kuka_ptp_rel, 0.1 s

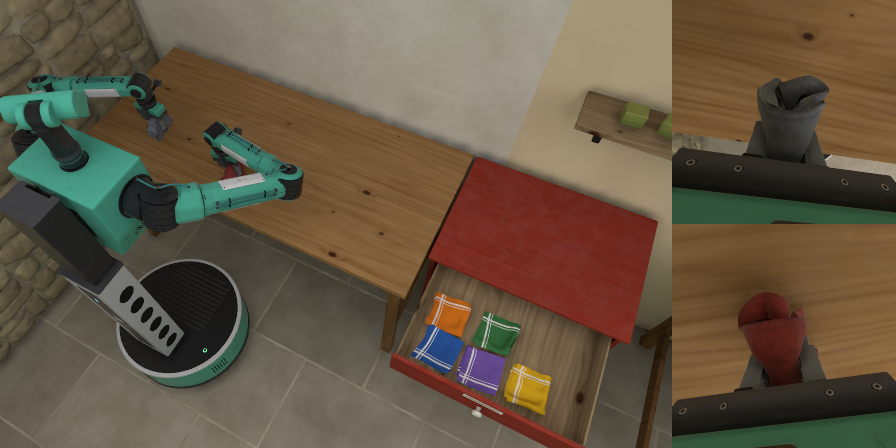R joints 68 36 -90 114 67 -93 74, 478 -144 857, 0 -14 -99, 7 -99 14, 27. L joints 68 48 -75 120 77 -96 69, 487 196 955, 0 0 -100, -1 -100 0, 24. Torso joints 668. Base. Camera -362 -1086 2385, 45 27 -85, 46 -89 -4

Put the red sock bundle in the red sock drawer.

R: PTP_REL {A1 0.32, A2 1.02, A3 1.78, A4 1.20, A5 1.68, A6 -0.23, A7 2.01}
R: GRIP(23.4)
L: PTP_REL {A1 0.00, A2 0.00, A3 -0.01, A4 0.05, A5 -0.02, A6 -0.01, A7 0.05}
L: GRIP(21.6)
